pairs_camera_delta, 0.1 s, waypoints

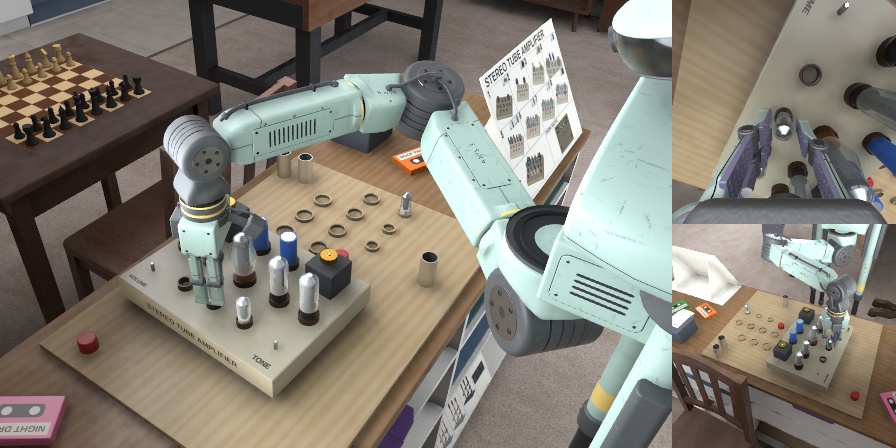R -189 94 953, -4 78 63, 12 -62 78, 30. Base. Camera 785, 4 -78 -62

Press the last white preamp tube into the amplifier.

position x=+12 y=-69 z=-45 rotation rx=-0.3 ry=-0.6 rz=-0.4 | base forward=+0 left=+0 turn_left=+0.0
